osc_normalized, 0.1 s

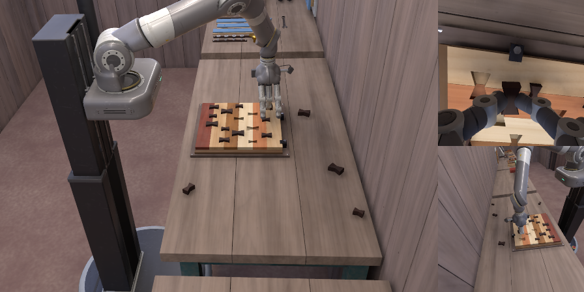R 542 335 89, 1 -7 -100, 10 -99 7, 7, tips 0 -16 176, 30 102 173, 0 14 178, -30 98 175. Base. Camera 483 -1270 1077, -7 80 -60, 100 6 -4

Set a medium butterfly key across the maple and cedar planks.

[-0.100, 0.011, -0.023, -0.003, -0.002, -0.042, 1.00, 0.000, 0.000, 0.000, 0.000, -0.013, 0.007, 0.000, 0.000, 0.000, 0.000, 0.000, 0.000, 0.000, 0.000, 0.000]
